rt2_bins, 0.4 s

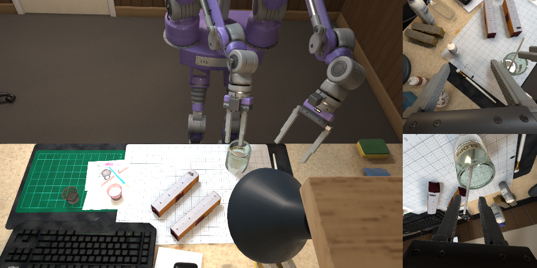R 560 -15 148, 60 -6 -80, 41 88 25, 32. L 649 125 227, 40 -45 -80, -74 -67 0, 78. Camera 1139 -176 916, -62 6 -78, 4 100 5

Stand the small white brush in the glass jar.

0 98 128 169 128 128 128 65 128 128 128 128 128 128 7
